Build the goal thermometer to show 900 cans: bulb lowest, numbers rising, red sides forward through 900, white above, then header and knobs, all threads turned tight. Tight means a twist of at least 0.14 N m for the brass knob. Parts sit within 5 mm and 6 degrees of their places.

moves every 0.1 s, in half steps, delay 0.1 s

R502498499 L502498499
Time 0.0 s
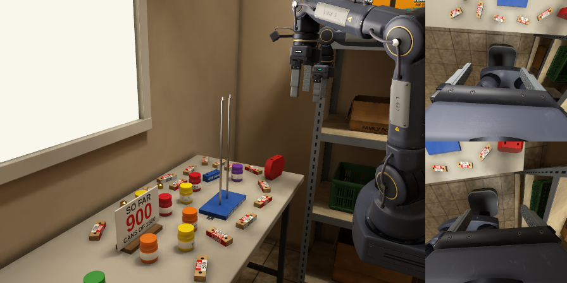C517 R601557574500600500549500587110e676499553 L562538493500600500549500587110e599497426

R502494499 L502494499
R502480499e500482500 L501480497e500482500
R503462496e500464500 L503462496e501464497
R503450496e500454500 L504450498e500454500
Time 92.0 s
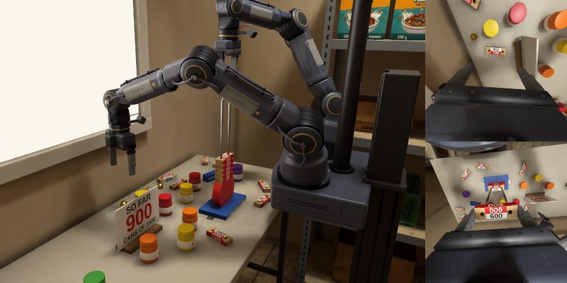C517 R511536544500600500454500411089e574489590 L425607515501600500570500428107e491519484

hold
hold
hold
R502518499 L503512501
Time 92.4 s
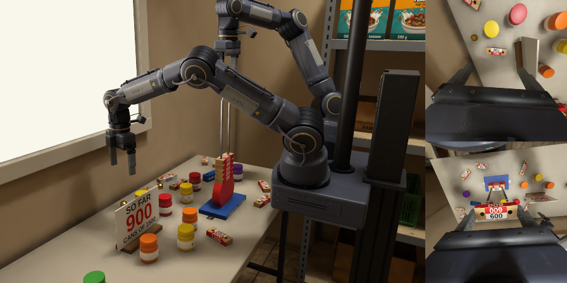C517 R511536545500600500453500412089e574489591 L426607516501600500570500428107e491519484

R501536497 L502530499
R501544497 L502554499
R501542497 L501568497
R502540499 L503580497
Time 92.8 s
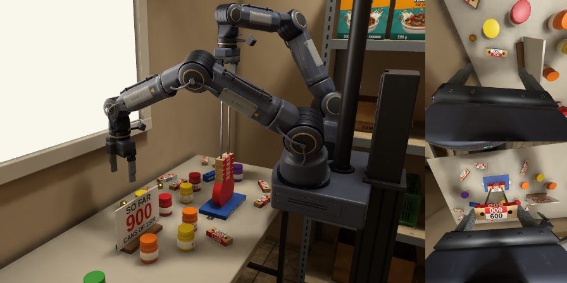C517 R511543544500600500453500412089e573490591 L425615516501600500570500428107e490522485

R503534501 L503584497
R503524501 L502580499
R503518501 L502572499
R503512501 L502554499
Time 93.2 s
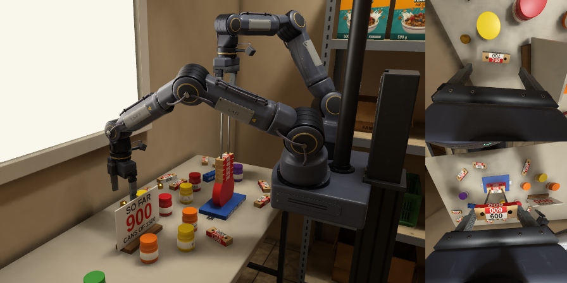C517 R511551544500600500453500411089e572490592 L425635515501600500570499428107e485534486

R504508500 L502532499
R504504500 L503516501
L503504501
hold
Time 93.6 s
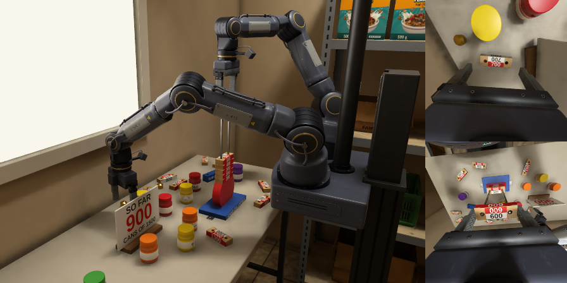C517 R511552544500600500453500412089e572490592 L425640515501600500570500428107e484537486

hold
R503506501502500504500 L503512501
R503516501504498509500 L503530501501502502500
R503520501511498519500 L503546501
R503520501515500528500 L503552501
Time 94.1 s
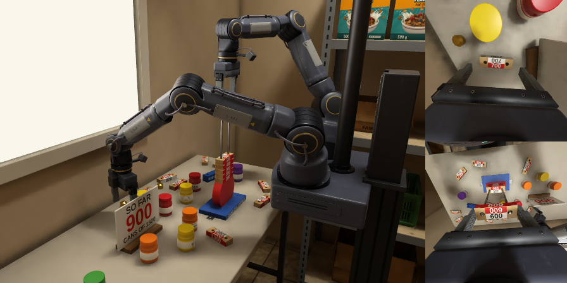C517 R511554544496600502454500411089e574489592 L425644515500600501569500428107e483541487

R501520502517502532500 L502544499
R501522502517500532500 L502532499498500501477
R501522502517500532500 L503516501
R501522502517500532500 L503504501
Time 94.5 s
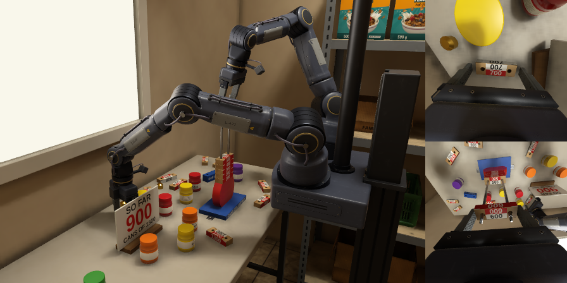C517 R510559544472595515454500411089e581486589 L425653515500600500569500428107e481546488

R501522502517500532500
R501522502517500532500
R501522502517500532500
R501524502514498527500
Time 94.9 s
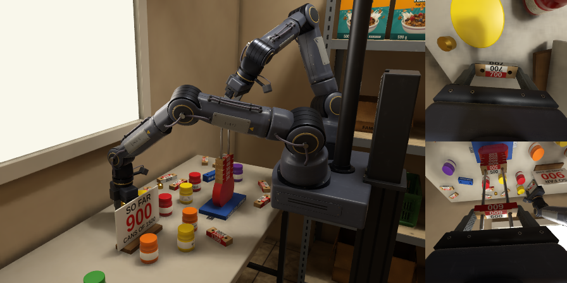C517 R510563544453585525453500412089e583484586 L425653515500600500569500428089e481546488

R501532502507498515500
R503538501
R503548501498500496500
R503556501498500495500
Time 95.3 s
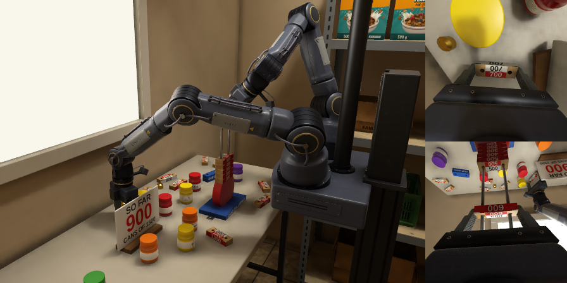C517 R510570544443577530454500411089e581484582 L425653515500600500569500428089e481546488

R503562501
R503564501
R503564501
R503562501
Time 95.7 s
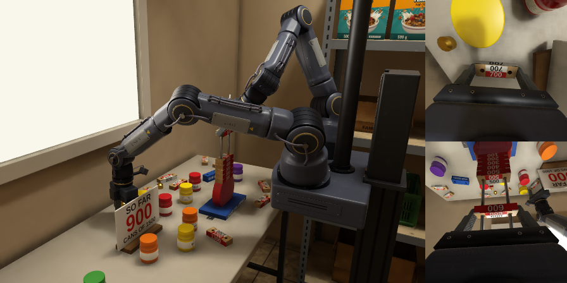C517 R510583544445579529454500411089e574487579 L425653515500600500569500428089e481546488

R503560501
R503556501
R503548501
R503538501
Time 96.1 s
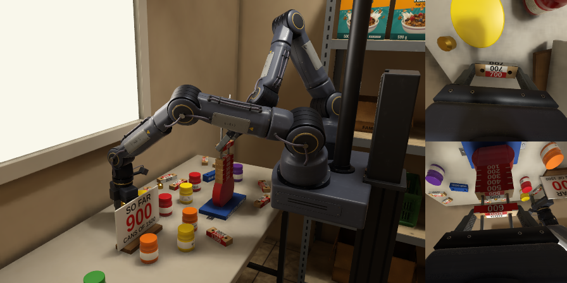C517 R510596544445579529454500411089e566491573 L425653515500600500569500428089e481546488

R503528501
R503520501500500500518
hold
hold
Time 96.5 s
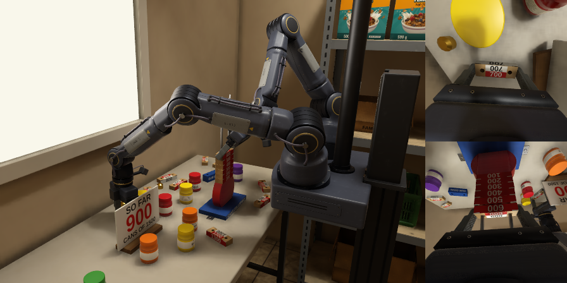C517 R510603544445579529454501411089e561494570 L425653515500600500569500428089e481546488

hold
hold
hold
hold
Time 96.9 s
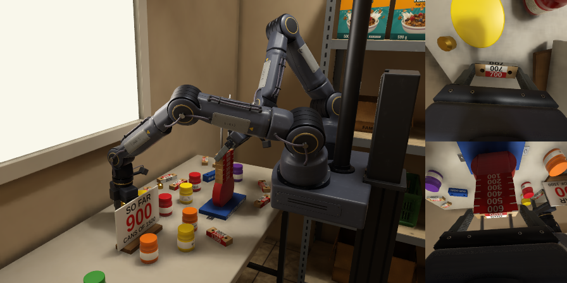C517 R510603544446579529454501411107e561494570 L425653515500600500569500428089e481546488

hold
R514492496 L503492501
R527484492 L503482501
R549472491 L503462503
R569466497500502500500 L505444502
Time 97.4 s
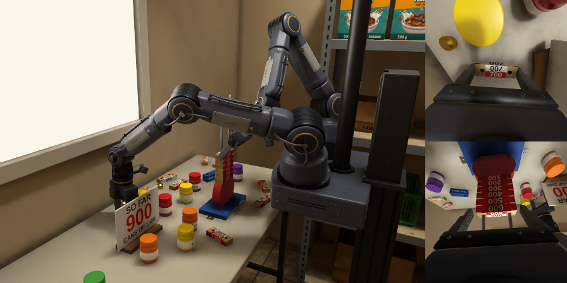C517 R515600543446579529454500411107e565492570 L425650515500600500569500428089e482543488

R587470527496510495500 L508420503500496500500
R593484561492522488500 L511402504500492500500
R585500587483542477500 L519384509500482500500
R569514594475558469500 L527376512500470500500
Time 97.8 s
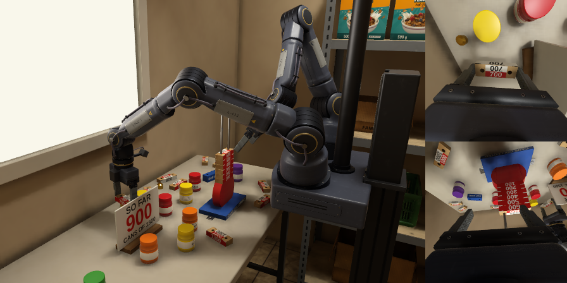C517 R531596551453583531445500417107e574487576 L427634515500600500572500431089e485534486

R554524596468564468500 L535374515500458500500
R543526595465564472500 L543380518501452497500
R530524596462566475500 L552380523499448498500
R519520595460566481500 L560384526500448500500
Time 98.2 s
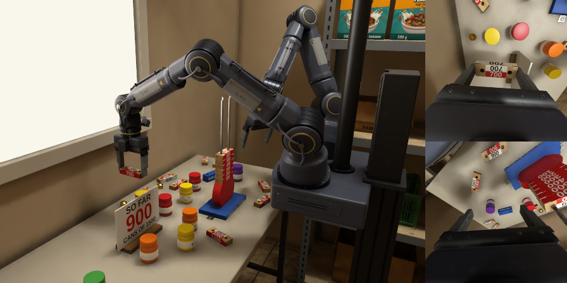C517 R541601571486596523413499451107e583486593 L434608519500600500590500456089e494515486

R501514594464564488500 L568392529500448500500
R486510596469566494500 L574398528499448498500
R467504603482572499500 L580402532499448498500
R452500607496574500500 L581406534500448500500
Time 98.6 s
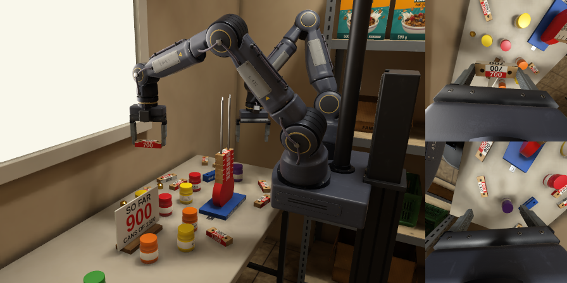C517 R540604591500600501400500499107e591489607 L449585525500600500600500494089e509499485

R441496599500572500500 L584408535500448500500
R437492590503564501500 L589408537502446499500
R444490569503544501500 L592412539501446497500
R454490549500524500500 L594416539499448498500
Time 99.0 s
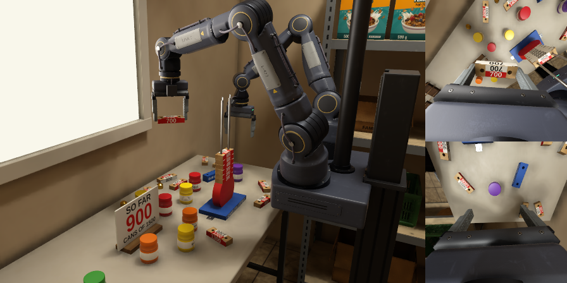C517 R527603612500600500411500546107e587492612 L467566532499600500595500532089e523489483

R469494529500510500500 L597422540499448498500
R483496516 L600426541500448500500
L603432543500448500500
R500498500 L605440543500448500500
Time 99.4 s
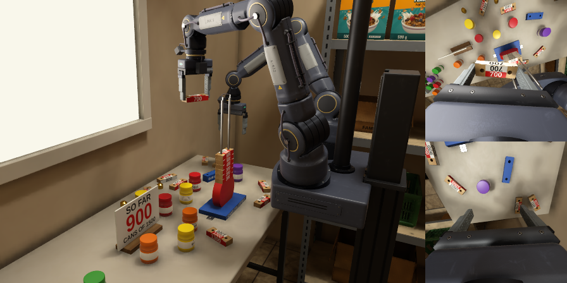C517 R521602618500600500415500552107e583495614 L487550541499600500576501565089e535483480

L611446546501450497500
L610456545501458497500
L606466544500472500500
L597476540500484500500
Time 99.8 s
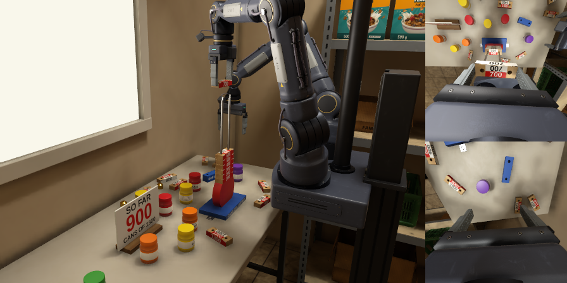C517 R521602618500600500415500552107e583495614 L510539551500600500551500586089e542481479

L580484532
L559490524
L540496515
L524498509
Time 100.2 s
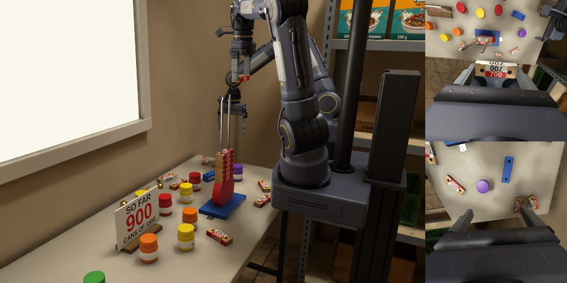C517 R521602618500600500415500552107e583495614 L525536558500600500547500588089e545481481

L512498501500498500500
hold
hold
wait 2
R501498497
